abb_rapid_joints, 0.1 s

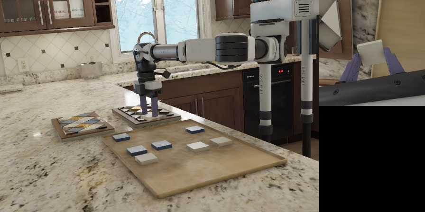R joints -32 95 89 111 85 90 88, 668 -183 64, 1 0 -100, -22 97 0, 49. Torso joints 690. Base. Camera 1201 925 348, -45 -87 -21, -88 48 -9
MoveAbsJ [-32.5,95.0,88.6,111.1,85.3,89.6,88.5], vmax, fine, tool0;
g_MoveTo 49.1;
Set_torso [689.9];
Set_base [0.0,0.0,0.0];

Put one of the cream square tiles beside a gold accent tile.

MoveAbsJ [-28.1,95.6,88.6,114.6,84.5,88.8,72.1], vmax, fine, tool0;
g_MoveTo 43.1;
